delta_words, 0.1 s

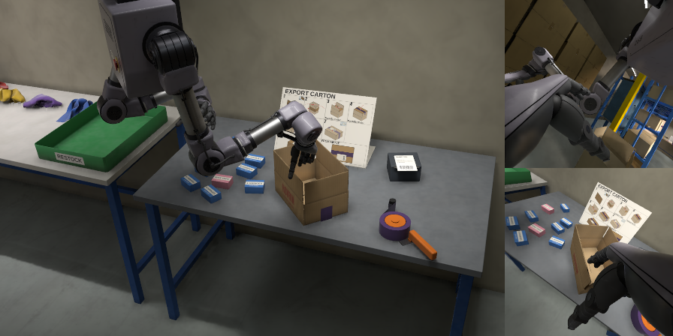R 77 991 1542, -27 96 -10, 25 17 95, 96, tips 15 -12 123, 26 104 125, 5 107 126, -11 40 66, -27 37 60. L -262 820 1610, -46 17 -87, -78 40 49, 96, tips 15 12 123, 26 -104 125, 5 -107 125, -16 -107 121, -40 -102 103. Base. Camera 2043, -4 54 84, 100 7 0

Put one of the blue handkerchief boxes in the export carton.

R down 1 near 1 tipnear 1 ccw 2 tipright 2t500500500i501502499m500500500r500500500l500500500 L left 4 up 1 near 3 tipright 2t500500500i500498499m500500500r500501501l500500500
